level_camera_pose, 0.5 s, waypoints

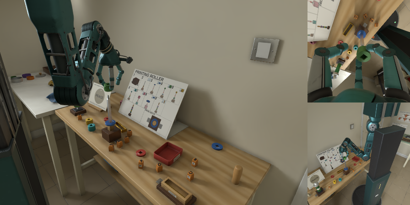R -194 284 830, -4 100 3, -67 -1 -75, 49, tips 0 -39 153, 27 16 154, -25 14 154. Base. Camera 1351, 1 41 91, 100 -2 0
R452571458496600503433499425049t500500500i500500500m500500500 B500500500

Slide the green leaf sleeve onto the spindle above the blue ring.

R450600459484596477445472421035i492496498m509495497
